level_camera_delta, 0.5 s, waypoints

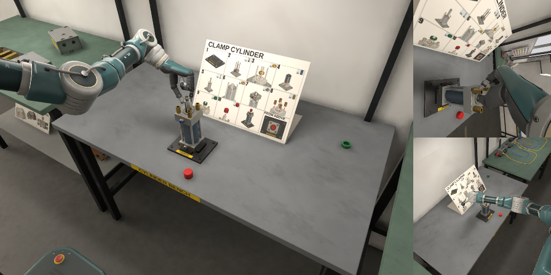R -102 575 829, 12 87 -48, 97 0 25, 3, tips 15 33 124, 16 59 126, 7 45 63, -10 43 56, -22 42 51. Base. Camera 771, -4 67 74, 100 6 0

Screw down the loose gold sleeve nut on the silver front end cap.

R499500498499389499504t500498499i500503499m500500500r500500500l500500500 B500500500
